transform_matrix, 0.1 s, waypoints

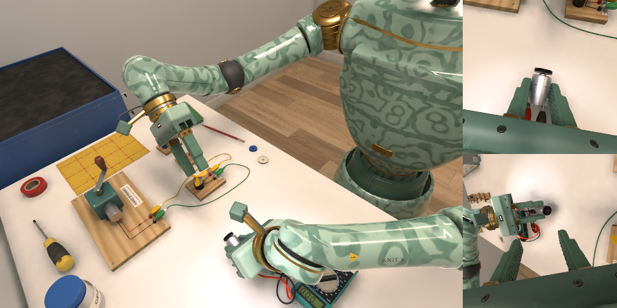R 663 -192 174, 7 70 -71, 14 -71 -69, 52. L 679 -63 42, 6 -65 -76, -100 2 -9, 27. Camera 841 163 572, -44 -57 -69, -74 67 -8
right matrix: 0.989 0.135 0.067 0.663 0.049 -0.710 0.703 -0.192 0.143 -0.691 -0.708 0.174; gripper: 0.052
left matrix: -0.077 -0.995 0.057 0.679 -0.757 0.021 -0.653 -0.063 0.649 -0.093 -0.755 0.042; gripper: 0.027

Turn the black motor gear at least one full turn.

right matrix: 0.988 0.138 0.068 0.663 0.051 -0.710 0.702 -0.192 0.145 -0.691 -0.709 0.173
left matrix: -0.064 -0.996 0.066 0.683 -0.899 0.029 -0.437 -0.062 0.433 -0.088 -0.897 0.030; gripper: 0.022
